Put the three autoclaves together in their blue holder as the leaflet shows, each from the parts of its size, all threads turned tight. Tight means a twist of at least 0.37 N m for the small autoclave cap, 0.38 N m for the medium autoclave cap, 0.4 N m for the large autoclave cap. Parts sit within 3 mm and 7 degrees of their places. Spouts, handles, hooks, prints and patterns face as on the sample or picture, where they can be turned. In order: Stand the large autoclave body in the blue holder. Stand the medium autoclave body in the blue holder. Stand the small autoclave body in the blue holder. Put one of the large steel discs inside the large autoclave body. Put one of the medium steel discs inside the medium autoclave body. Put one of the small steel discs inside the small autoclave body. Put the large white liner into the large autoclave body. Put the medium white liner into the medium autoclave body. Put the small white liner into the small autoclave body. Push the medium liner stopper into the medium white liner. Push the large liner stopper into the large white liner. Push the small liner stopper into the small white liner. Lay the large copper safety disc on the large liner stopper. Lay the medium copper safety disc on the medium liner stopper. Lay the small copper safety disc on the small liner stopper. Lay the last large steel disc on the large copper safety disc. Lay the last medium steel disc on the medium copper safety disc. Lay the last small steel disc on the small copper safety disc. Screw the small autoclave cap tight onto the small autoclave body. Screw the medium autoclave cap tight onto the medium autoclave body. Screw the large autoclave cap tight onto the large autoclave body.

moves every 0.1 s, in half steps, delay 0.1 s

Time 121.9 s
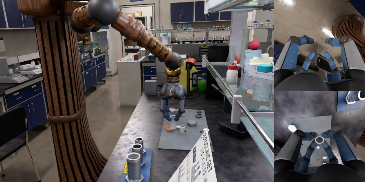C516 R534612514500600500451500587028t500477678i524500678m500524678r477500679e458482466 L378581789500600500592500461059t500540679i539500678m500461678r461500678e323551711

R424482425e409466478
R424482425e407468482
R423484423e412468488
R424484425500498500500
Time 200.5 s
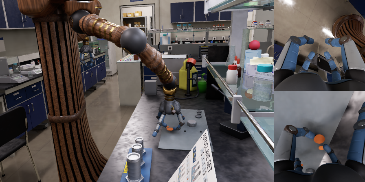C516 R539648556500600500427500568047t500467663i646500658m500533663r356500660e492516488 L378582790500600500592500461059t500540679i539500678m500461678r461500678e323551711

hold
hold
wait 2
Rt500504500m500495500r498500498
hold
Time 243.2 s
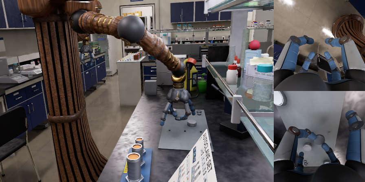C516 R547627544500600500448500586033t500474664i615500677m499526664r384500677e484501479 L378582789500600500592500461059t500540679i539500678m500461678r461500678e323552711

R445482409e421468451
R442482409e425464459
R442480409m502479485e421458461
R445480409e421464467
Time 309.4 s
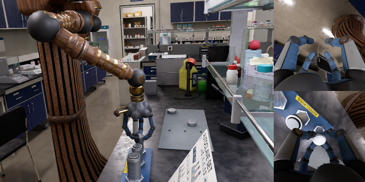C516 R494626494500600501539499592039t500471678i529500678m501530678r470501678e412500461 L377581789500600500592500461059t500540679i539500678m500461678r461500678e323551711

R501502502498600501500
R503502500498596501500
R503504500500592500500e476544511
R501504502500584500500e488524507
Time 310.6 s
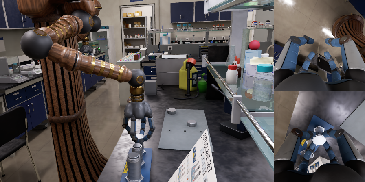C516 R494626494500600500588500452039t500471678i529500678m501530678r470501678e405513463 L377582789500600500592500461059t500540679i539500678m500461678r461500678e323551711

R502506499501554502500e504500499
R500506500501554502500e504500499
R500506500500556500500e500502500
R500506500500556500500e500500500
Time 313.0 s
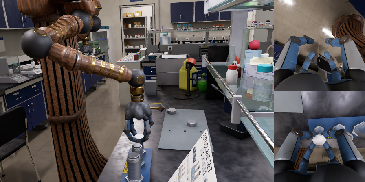C516 R494626494500600500419500441040t500470678i529500678m500530678r469500678e405512463 L377582789500600500592500461059t500540679i539500678m500461678r461500678e323551711

R500498503500490500500t500499500i501500500m500501500r499501500
R500498503500480500500t500499500i501500500m500501500r499501500
R500498503500464500500t500499499i501500499m500502499r499500499
R501498502500436500500t500495499i507500499m500506499r495500499e523460490
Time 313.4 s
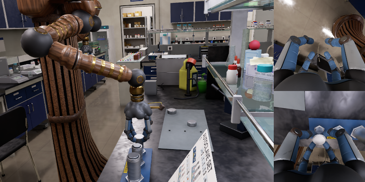C516 R494626494500600500429500429045t500467678i532500679m500533679r467500679e406510463 L377581789500600500592500461059t500540679i539500678m500461678r461500678e323551711

R501498502500412500500t500493500i509500500m500508500r493500500
R501498502500402500500t500495501m500505501r495500501e536448491
R501500502500400500500i503500501
R501498502500400500500e541450495
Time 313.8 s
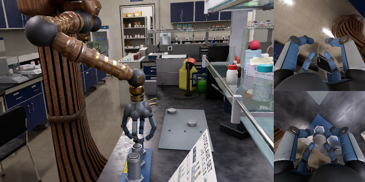C516 R494626494500600500494500400058t500461679i540500679m500539679r461500679e414499460 L377581789500600500592500461059t500540679i539500678m500461678r461500678e323551711

R501498502500402500500i499500500
R501498502500402500500e544452499
R500498500501400502500
R500498500500400500500e544452502
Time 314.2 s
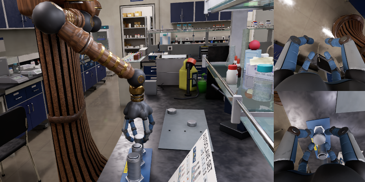C516 R494626494500600500565500424058t500461679i539500679m500539679r461500679e423488460 L377581789500600500592500461059t500540679i539500678m500461678r461500678e323552711

R500498503500402500500
R500500503498402501500
R500500503500400500500e543462508
R501498502500400500500
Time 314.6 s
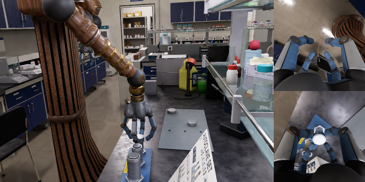C516 R494626494500600500600500491058t500461679i539500679m500539679r461500679e432478461 L378581789500600500592500461059t500540679i539500678m500461678r461500678e323551711

R501498502500402500500e546460511
R498498501498400501500
R498498501498398501500e555460517
R501498502500400500500
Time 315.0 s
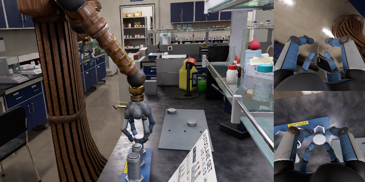C516 R494626494500600500577500563058t500461679i539500679m500539679r461500679e443470464 L378581789500600500592500461059t500540679i539500678m500461678r461500678e323551711

R501498502500404500500e527480510
R500500503500408500500e507496502
R498498501500410500500e504500502
R500498500498410501500e503500500
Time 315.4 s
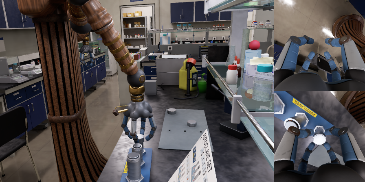C516 R494626494500600500516500599058t500461679i539500679m500539679r461500679e447467465 L378581789500600500592500461059t500540679i539500678m500461678r461500678e323551711

R500498500498410501500e500502500
R501500502500410500500e496502498
R500498503500410500500e500500500
R500498503500408500500e500500500
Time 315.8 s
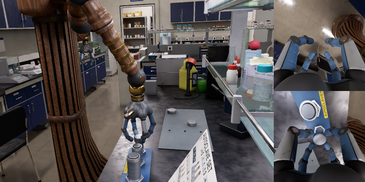C516 R494626494500600500448500586058t500461679i539500679m500539679r461500679e447467465 L378581789500600500592500461059t500540679i539500678m500461678r461500678e323551711

R498500501500408500500e500502500
R500500500500410500500e496502498
R501498502500410500500e500500500
R500498503500410500500e500500500
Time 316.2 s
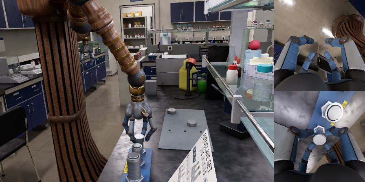C516 R494626494500600500403500523058t500461679i539500679m500539679r461500679e447467465 L378581789500600500592500461059t500540679i539500678m500461678r461500678e323551711

R498498501500410500500e497500500
R500498500500410500500e497500500
R501498502500410500500e500500500
R500500503500420500500e499500498
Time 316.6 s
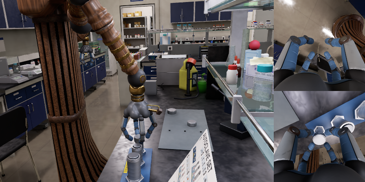C516 R494626494499600500407500463058t500461679i539500679m500539679r461500679e447467465 L378581789500600500592500461059t500540679i539500678m500461678r461500678e323551711

R498500501500456500500
R500500500500488500500
R501498502
hold
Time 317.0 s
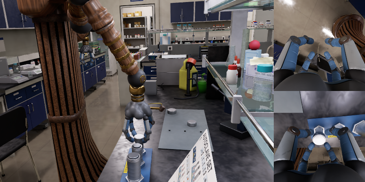C516 R494626494499600500416500445058t500461679i539500679m500539679r461500679e447467465 L378581789500600500592500461059t500540679i539500678m500461678r461500678e323551711

Rt500504500i496500500m500496500r504500500
R498498501500504500500t500505500i495500500m500495500r505500500e484510495
R498500501500506500500t500505500i495500500m500494500r506500500e473516490
Rt500505500i494500500m500494500r506500500e476516491
R501498502499510498500t500505500i494500500m500494500r506500500
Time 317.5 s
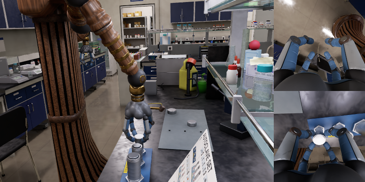C516 R494626494499600500415500447047t500466679i534500679m500534679r466500679e443470464 L378581789500600500592500461059t500540679i539500678m500461678r461500678e323551711

R501498502499524498500t500502500i494500500m500494500r501500500e474516492
R501500502500536500500t500502499i497500498m500496498r504500498
R501502502500548500500t500514493i481500490m499480490r521499490
R500504503500556500500t500524487i467500480m499466479r535499480
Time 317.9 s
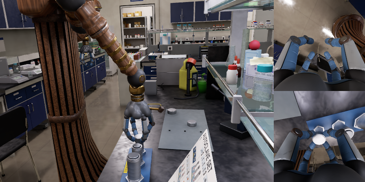C516 R494626494500600500406500466043t500468679i531500679m501531680r468501679e438474462 L378582789500600500592500461059t500540679i539500678m500461678r461500678e323551711

R501502502500558500500t500529483i459501473m499458472r542499473
R500502500500558500500i460501474
R500502500500558500500m498459474
R500504503500556500500
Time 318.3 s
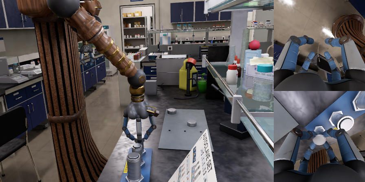C516 R494626494500600500401500511040t500470678i529500678m501530678r470501678e432479461 L377581789500600500592500461059t500540679i539500678m500461678r461500678e323551711

R500504503500556500500
R500504503500558500500
R501506502500558500500
R501506502500558500500e486518498
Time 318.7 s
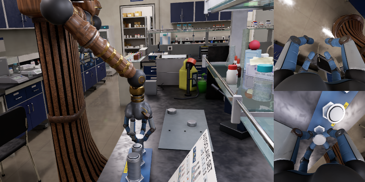C516 R494626494500600500415500553040t500470678i530500678m501530678r470501678e426485460 L377582789500600500592500461059t500540679i539500678m500461678r461500678e323551711

R500506503500558500500e494510499
R501506502500556500500
R501506502500556500500
R500506503500558500500i460502474m497459473r540497474
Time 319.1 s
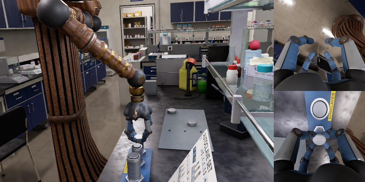C516 R494626494500600500446500584040t500471678i530500678m501530678r470501678e423488460 L377582789500600500592500461059t500540679i539500678m500461678r461500678e323551711

R501506502500558500500
R501506502500558500500
R501506502500558500500
R501506502500556500500
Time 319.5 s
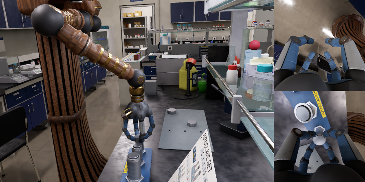C516 R494626494500600500489500599040t500470678i529500678m501530678r470501678e417495460 L377582789500600500592500461059t500540679i539500678m500461678r461500678e323551711

R501506502500556500500
R501506502500558500500
R501506502500558500500
R501506502500558500500e492520503
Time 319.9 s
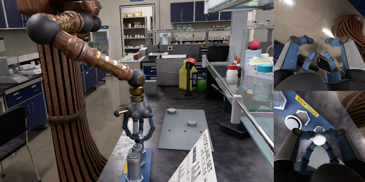C516 R494626494500600500533500594040t500470678i529500678m501530678r470501678e411502461 L377582789500600500592500461059t500540679i539500678m500461678r461500678e323551711

R501506502501558502500e498510501
R501506502501556502500e512494499
R501506502500556500500e512492499
R501506502498558501500
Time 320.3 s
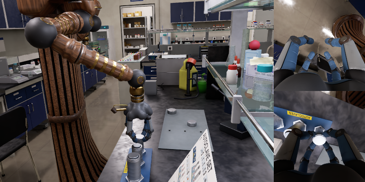C516 R494626494500600500570500571040t500470678i529500678m501530678r470501678e412501461 L377582789500600500592500461059t500540679i539500678m500461678r461500678e323551711

R501506502500558500500e503504500
R500506500500556500500e506492498
R500506500500556500500
R501506502501558502500e504500499
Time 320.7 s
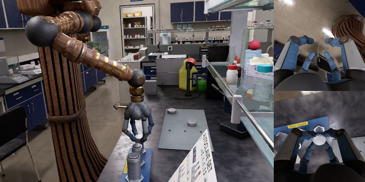C516 R494626494500600500594500534040t500470678i529500678m501530678r470501678e411503461 L377582789500600500592500461059t500540679i539500678m500461678r461500678e323551711

R500506500501558502500e513490498
R500508500500558500500
R501506502500558500500e490518503
R500506500500558500500e507498500
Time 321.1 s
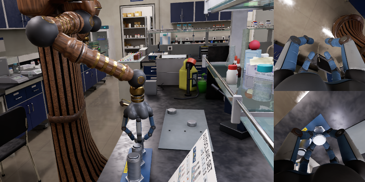C516 R494626494500600500599500489040t500470678i529500678m501530678r470501678e411503461 L378582789500600500592500461059t500540679i539500678m500461678r461500678e323551711

R500508500500556500500e504498499
R501506502500556500500i461503475m496460474e498508501
R501506502500558500500e504498499
R500508500500558500500e500504500
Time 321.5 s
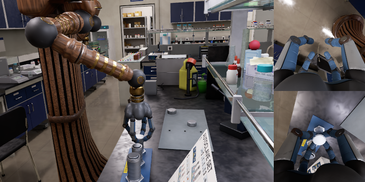C516 R494627494500600500585500447039t500470678i529499678m501530678r470501678e412502461 L377582789500600500592500461059t500540679i539500678m500461678r461500678e323551711

R500508500500558500500r540496475e494512502
R501506502500560500500e504498499
R501508502500560500500e504500499
R501506502500554500500i460505475m493460474r539494475e494514502
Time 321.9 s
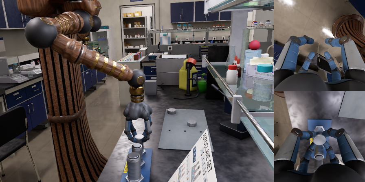C516 R494627494500600500554500416039t500470678i530498678m503530678r471502678e412502461 L377582789500600500592500461059t500540679i539500678m500461678r461500678e323551711

R501506502500540500500e496508501
R501506502500528500500i460508474m490460473r538491475e509492498
R503508500501524502500e513492498
R503500500500498500500e498506501
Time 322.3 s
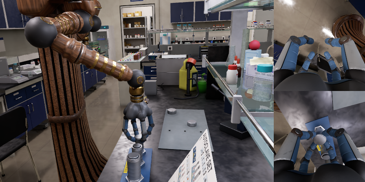C516 R493627494500600500531500405039t500471678i531496678m506529678r472504677e412501461 L377581789500600500592500461059t500540679i539500678m500461678r461500678e323551711

Rt501528484i459511474m487460474r537489476e491508502
hold
hold
hold
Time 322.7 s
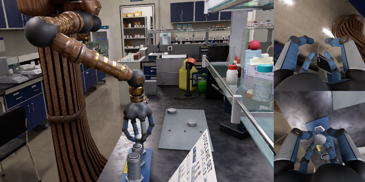C516 R494627494501600500534500406039t500470678i530498678m504529678r471502678e411502461 L377581789500600500592500461059t500540679i539500678m500461678r461500678e323551711

R501504502498508501500t501528484i459510473m489460474r538489475
R501506502498514501500
R501506502500518500500
R501506502500518500500t501528484i459511474m487460474r538488476
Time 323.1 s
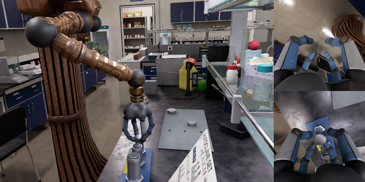C516 R494627494500600500530500405039t500471678i530497678m504529678r471503678e411503461 L377582789500600500592500461059t500540679i539500678m500461678r461500678e323551711

R503506500500516500500
R503506500500514500500t501528484i459512473m486460474r538487475
hold
Rt501528484i459514473m485460474r538485475
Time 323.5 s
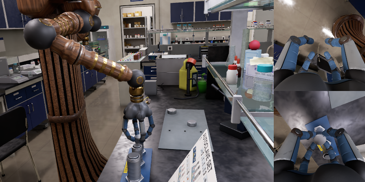C516 R493627494501600500524500403039t500471678i530497678m505529678r472503678e410504461 L377582789500600500592500461059t500540679i539500678m500461678r461500678e323551711

Rt501528484
Rt501528484m484460474
Rt502528484i459515473r538484475
Rt502528484
Rt502528484
Rt502528484m483460474r538483475
R503500500500500500500t502528483i459516472m483460473
Rt502528483
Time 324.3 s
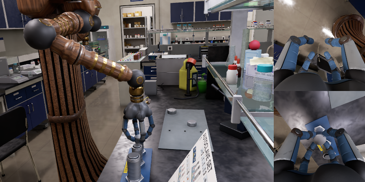C516 R494627494501600500526500403039t500470678i530498678m504529678r471502678e410503461 L377582789500600500592500461059t500540679i539500678m500461678r461500678e323551711

Rt502528483r538483474
Rt502528484m484460473
R501500502500500500500t502528484i459516472
Rt502528484
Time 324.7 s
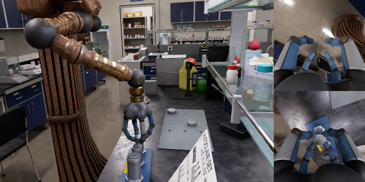C516 R494627494501600500529500404039t500470678i530499678m502529678r471501678e411503461 L377581789500600500592500461059t500540679i539500678m500461678r461500678e323551711

Rt502528483
Rt502528483r539484474
Rt502527485i460512473m487460474r539486475
R501502502500510500500t501513494i480504491m496480491r520496491
R501504502498512501500t500499500i499500500m500499500r501500500
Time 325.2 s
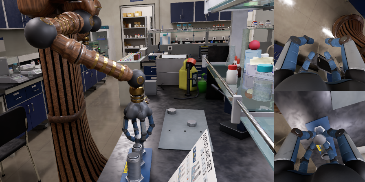C516 R494627494500600500531500405039t500470678i530499678m502530678r470501678e411503461 L377581789500600500592500461059t500540679i539500678m500461678r461500678e323551711

Ri501501500m499501500r499499500
R501506502498502501500t500499500i501502500m498501500r499499500
R501504502500498500500t500499499i501502499m498501499r498498499
R500502500500498500500t500497500i502502500m498503500r497498500
